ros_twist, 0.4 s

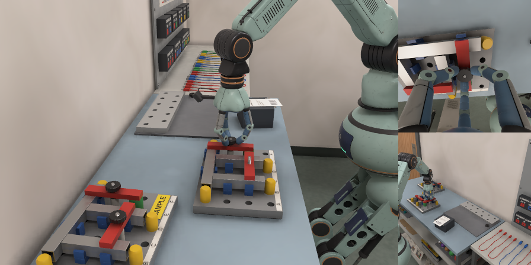R 447 303 940, -1 0 -100, -58 -81 1, 26, tips 0 -21 146, 18 11 146, -18 10 146. Base. Camera 425 1221 1370, 11 -91 -41, -99 -12 0

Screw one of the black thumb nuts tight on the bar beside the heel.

twist: {linear: {x: 0.001, y: 0.000, z: 0.002}, angular: {x: -0.01, y: 0.00, z: -0.11}}
gripper: {position: 0.021}
thumb: {thumb_x: 0.000, thumb_y: -0.026, thumb_z: 0.011}
index: {index_x: 0.028, index_y: 0.015, index_z: 0.014}
middle: {middle_x: -0.030, middle_y: 0.022, middle_z: 0.017}
cmd_vel: {linear: {x: 0.000, y: 0.000}, angular: {z: 0.000}}
